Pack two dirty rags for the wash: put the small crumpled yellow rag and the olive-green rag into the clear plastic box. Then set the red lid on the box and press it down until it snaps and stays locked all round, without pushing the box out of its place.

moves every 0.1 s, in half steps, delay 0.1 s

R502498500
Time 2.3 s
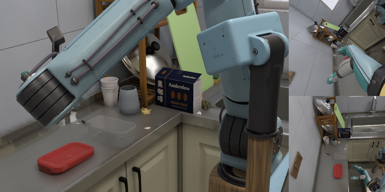C520 R449567459437510577576525560096t515488623i521606624m504606625r487607622l472604602e534511437

hold
Ri501500500r500489501l500498501
Ri502500500m501500500r500458494l502476507
Rm502500500r502436467l506446496
Rm502500500r503447447l507438468
Ri501500500r502475452l504461454
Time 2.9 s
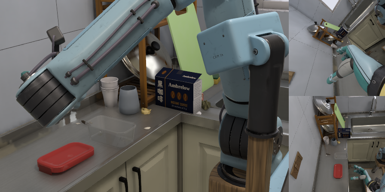C520 R449567459437510577576525560096t515488623i522605624m504606625r487579621l473591608e534511437

Rl501487464
Rl501500483
Ri500498501r500500498l501500495
R506504511491504508500t500504501i500493501m500496500l501500496
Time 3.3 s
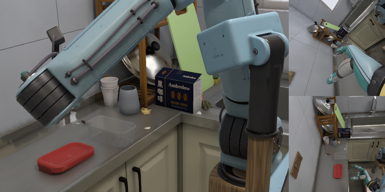C520 R449567459437510577576525560096t515488623i524605624m506606625r490540567l478539563e534511437

R511510529477508518500t500507501i500490501m500493500
R518520550459518533500t500510501i500489500m500490500
R525528569445528548500t500510501i500490500m500489500
R529534580439538559500t500511500i500490500m500489500
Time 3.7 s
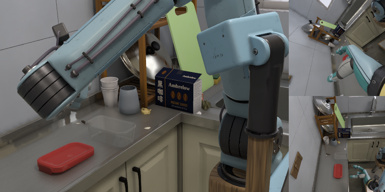C520 R451569462439513578576536554088t515495624i524595626m506600625r490540567l479539560e535509440

R530534584438544565500t500511500i500489500m500489500
R528534585440550569500t500511500i500489500m500489500
R528534583444556568500t500511500i500495500m500489500
R525534581450562567500t500510500i500496500m500495500
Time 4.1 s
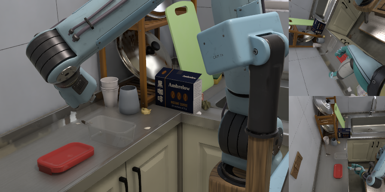C520 R455575476451521585565573519061t515508624i523582625m506586625r490540567l479539559e541506452

R525534577454566564500t500503500i500497500m500495500
R525532577458568564500t500503500m500496500
R523532577460572563500t500503500i500497500r500501499
R523530577464574563500t501517497i500492499m500492498r500500497l500501498
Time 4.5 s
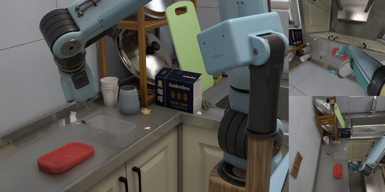C520 R460581489474530592533592479048t515515625i523577626m506578625r490540567l479539559e547504461

R520530576465578560500t500501500i500499500m500499500r500501500l501500500
R522528575467578558500r500500501l500500501
R520528576469580558500i500504500
R522528575471582555500
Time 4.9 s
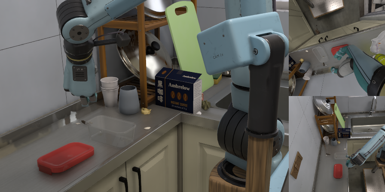C520 R464586499497542591493591458035t516523624i523573625m506574625r490540565l479539559e552503467

R523528577473584555500
R523526577474586553500
R523526577474586553500
R525526577474586551500e522500521
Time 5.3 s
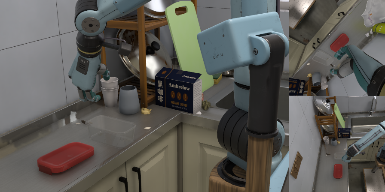C520 R468591511521558578447574459044t515517625i523576625m506576625r490540566l478539560e556503471

R525524579476586551500e521500519
R527526579476588549500e519500515
R529526578478588548500
R531526578478588548500
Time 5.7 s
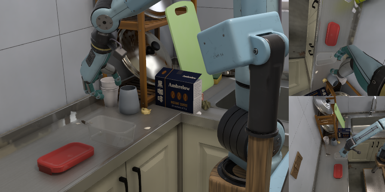C520 R473596523535576555415550484044t515517625i523576625m506576625r490540566l478539560e559503474

R533526580478588548500
R535528579478588548500
R535528579479588548500
R537528577479586546500
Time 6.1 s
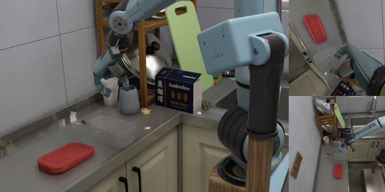C520 R478602536531592523407524529044t515517625i523576625m506576625r490540566l478539560e560503474

R536526573481582546500
R538526571483580543500
R538526569485576543500
R537526567486574541500
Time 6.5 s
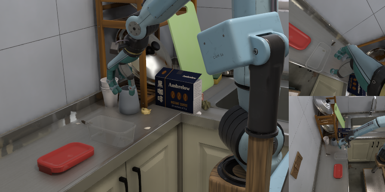C520 R483607547512599502427508567044t515517625i523576625m506576625r490540566l478539560e558503474

R537526563488572538500
R536524561490568536500
R538524559492566536500
R538524557493564534500
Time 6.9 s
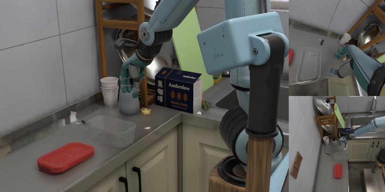C520 R487611556491599494454501589044t515517625i523576625m506576625r490540566l478539560e552503474

R539522554495562533500
R539522550497560531500
R538522548499558529500
R536522545498556527500
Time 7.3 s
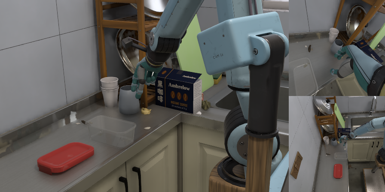C520 R492615565471596497488499599044t515517625i523576625m506576625r490540566l478539560e547504477

R536522545500554524500
R536520545502554522500
R536520545505554519500e455512520
R535520543507554517500e446514519
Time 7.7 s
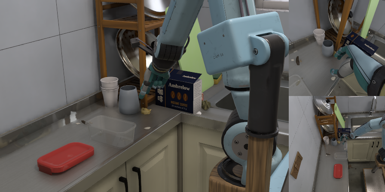C520 R498619574457590509523501597044t515517625i523576625m506576625r490540566l478539560e542505480

R535520543507554515500
R531524543506554513500
R526528544508554513500
R516540550510546509500
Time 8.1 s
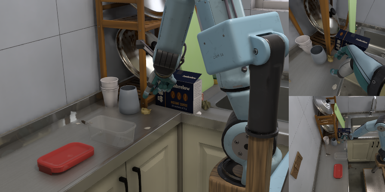C520 R503622582454585526550501586044t515517625i523576625m506576625r490540566l478539560e533508483

R505556558507536505500
R493568558504524501500
R484572549
R483556533
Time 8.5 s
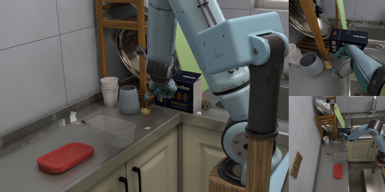C520 R505630591458582539568500573044t515517625i523576625m506576625r490540566l478539560e518515490

R489532518
hold
hold
hold
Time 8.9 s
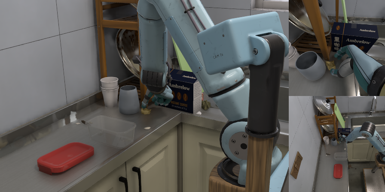C520 R503637596459582540570500572044t515517625i523576625m506576625r490540566l478539560e511520497

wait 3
R502494498
hold
hold
R502496498
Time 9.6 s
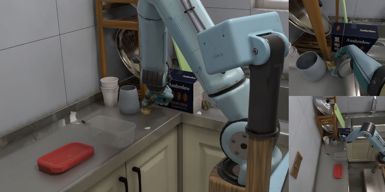C520 R503637596459582540570500572044t515517625i523576625m506576625r490540566l478539560e512520497

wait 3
R498502500
R496506503
R495510505
R495510505
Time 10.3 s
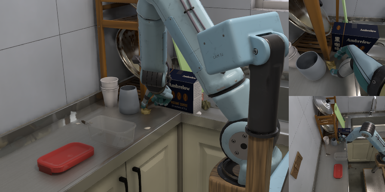C520 R502637596459582540570500572044t515517625i523576625m506576625r490540566l478539560e511520497

R495510505
R495510505
R495510505
R495510505
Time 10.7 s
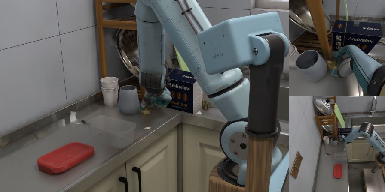C520 R501640597459582540570500572044t515517625i523576625m506576625r490540566l478539560e510522499

R495510505
R495510505
R497510505
R497512505
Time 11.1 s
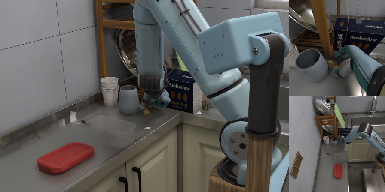C520 R501641598459582540570500572044t515517625i523576625m506576625r490540566l478539560e508523501

R498512502
R496512503
R498512500
R502496498m500501500
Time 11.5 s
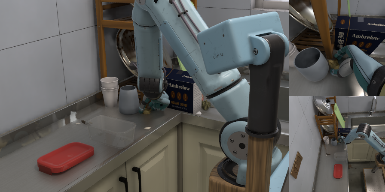C520 R500643599459582540570500572043t515517625i523576625m506575625r490540566l478539560e507525503

Rm500502501
hold
hold
hold
R500498498
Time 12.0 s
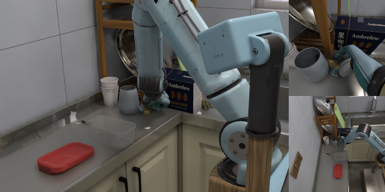C520 R500643599459582540570500572044t515517625i523576625m506577625r490540566l478539560e508525503

Rt500502500i500499500m500498500
Rt500506500i500496500m500495500
hold
Rt500505500i500496500m500495500
Rt500504500i500496500m500495500
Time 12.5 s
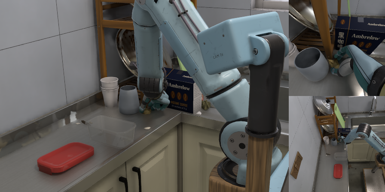C520 R500643599459582540570500572036t515522625i523573625m506572625r490540566l478539560e508525503

Rt500504500i500496500m500495500
Rt500504500i500496500m500495500
Rt500505500i500496500m500495500
Rt500505500i500496500m500495500
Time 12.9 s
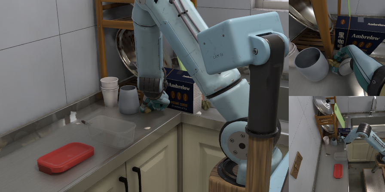C520 R500643599459582540570500572027t515526625i523569625m506567625r490540566l478539560e507525503

Rt500505500i500496500m500495500
Rt500505500i500496500m500495500
Rt500505500i500496500m500495500
Rt500505500i500496500m500495500
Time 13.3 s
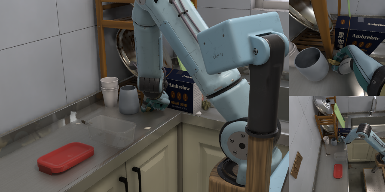C520 R500643599459582540570500572015t515532625i523563625m506561625r490540566l478539560e507525503

Rt500505500i500496500m500495500
Rt499505500i500496500m500495500
Rt499505500i500496500m500495500
Rt500506500i500495500m500494500
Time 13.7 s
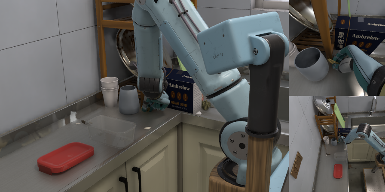C520 R500643599459582540570500572004t515538625i524559625m506555626r490540566l478539560e508525503

Rt500506500i500495500m500494500
Rt500507499i500495500m500494499
R500500498t500507499i500495500
Rt500503498i500494499m499497498
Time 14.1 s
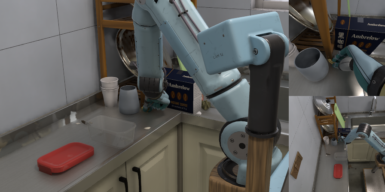C520 R500643599459582540570500572000t515540626i524554626m507552627r490540566l478539560e508525502

Ri500493498
Rt501511496i499495498m499493497r500500499l501500499
Rt502525491i497491496m499488494r500500497l501500497
Rt504537483i495486493m498482490
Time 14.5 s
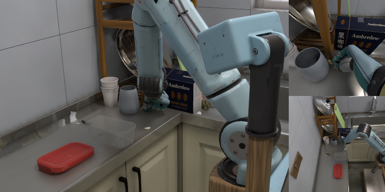C520 R500643599459582540570500572000t515538625i525550625m506551626r490540566l478539560e507525503

Rt505540480i494484492m497481489r500500497
R502496498r500500497l501500497
R509480490i493487494
R517458481m497480488r500500497
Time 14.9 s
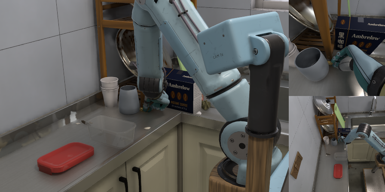C520 R500643599459582540570500572000t515541625i527548624m507551627r490540563l479539557e507525503

R524426464502496498500t505534483i495487494m498482490r500500497l500500498
R526404447503490493500t504527488i502487494m499486492l500500498
R508402428508480487500t503520493i502490496m500489494r500501497l500500498
R488414415509470480500l500501498
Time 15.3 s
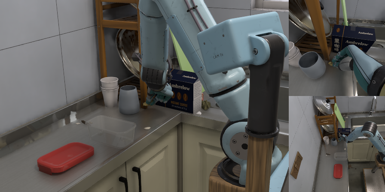C520 R503632593459582540568498574000t515543625i525552626m505550626r490540559l479539553e513518494

R465438410512462476500t502522491i496490496m500488494r500501498
R454456414512460472500t501525489i496487495m497486492r500501499
R446472418514458471500t501529487i496485494m496484491l500501499
R442478420514458471500t502528488m497485491r499501499
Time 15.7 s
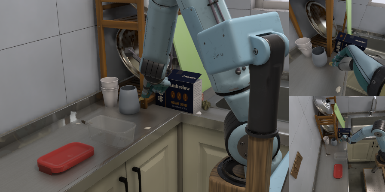C520 R498622579463585537551485585000t516542625i524553626m506550627r490541557l479540552e523511480

R438480421514458473500t501519493i498489496m501490495l500501499
R438480421514458473500t501518493i497490496r500501499l500501499
R438480421514458473500r500502499
R440480421514458471500
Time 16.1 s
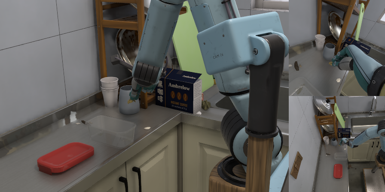C520 R490620569468588535530474592000t518543625i525553626m508550627r490542556l478541551e528508473

R438480421514456471500
R440480421512456472500
R441480423512458474500
R441480425512458474500
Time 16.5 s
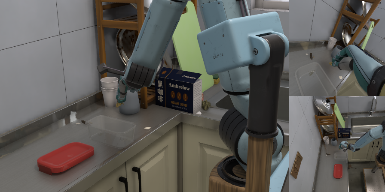C520 R479617555474590535499464593000t518543625i525554626m509550627r490543556l478542550e534506469

R442486430514458473500
R444492440514458473500
R453502461512464476500
R467508481509470480500e476506488
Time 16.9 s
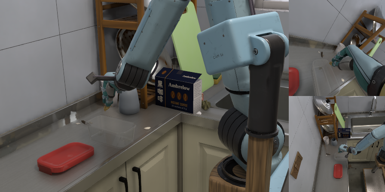C520 R469615544480591536472459587000t518542625i525554626m509550627r490543556l478542550e538505467

R481508495
hold
hold
R500500500500498500500
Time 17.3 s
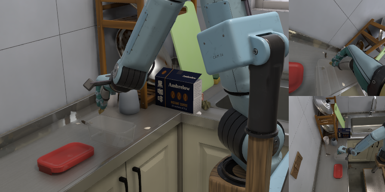C520 R466616543482591537461459582000t518542625i525554626m509550627r490543556l478542550e535506465

hold
hold
R502498498
R502498500500494500500
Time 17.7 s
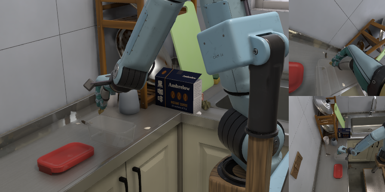C520 R466616543482591537460459582000t518542625i525554626m509550627r490543556l478542550e535506465

R502500502500484498500
R505502507498470498500
R506504509497460496500
R508504511495454497500t499521492i496488496m497490494
